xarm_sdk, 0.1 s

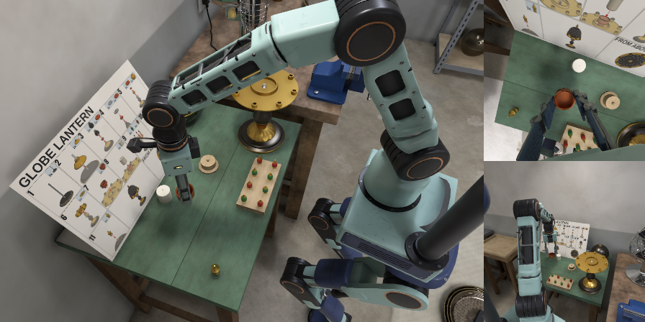R 476 253 109, 1 1 -100, 69 -73 0, 45. Camera 136 575 799, 29 -54 -79, -88 -48 0
arm.set_servo_cartesian([475.5, 252.8, 108.9, 179.9, -0.5, 43.5])
arm.set_gripper_position(275)

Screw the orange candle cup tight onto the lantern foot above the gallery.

arm.set_servo_cartesian([469.9, 216.8, 145.8, 180.1, -0.1, 49.5])
arm.set_gripper_position(216)
